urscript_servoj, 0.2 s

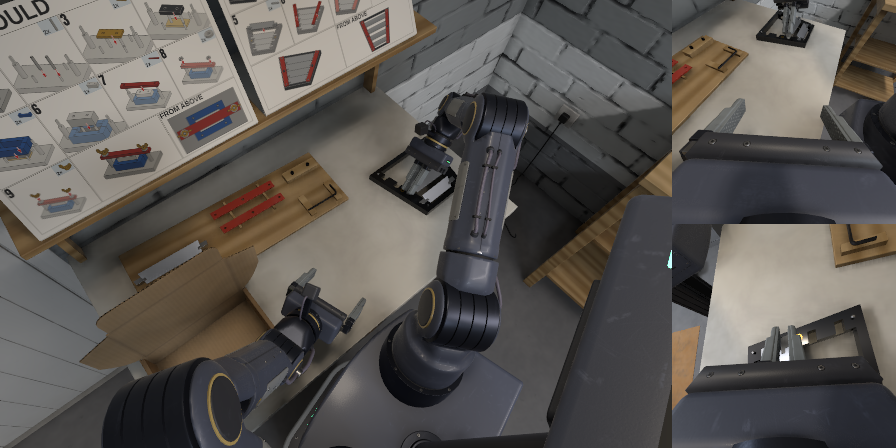R joints 61 47 -6 66 16 93 -139, 298 -526 866, 1 74 -67, 94 -24 -24, 11. L joints -37 43 0 132 126 34 5, 279 -157 949, 4 -84 -54, -100 -6 1, 110. Torso joints 526. Base. Camera 138 99 1755, 25 -41 -88, -82 -58 4
servoj([1.0598, 0.8159, -0.1059, 1.1558, 0.2818, 1.6190, -2.4211]) # right
rq_move(230) # right
servoj([-0.6453, 0.7547, 0.0007, 2.2970, 2.1946, 0.5956, 0.0957]) # left
rq_move(0) # left
set_torso([0.526])
set_base([0.000, 0.000, 0.0000])

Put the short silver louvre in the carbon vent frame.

servoj([1.0630, 0.8220, -0.1059, 1.1444, 0.2808, 1.6232, -2.4221]) # right
rq_move(255) # right
set_base([0.000, 0.000, -0.0002])
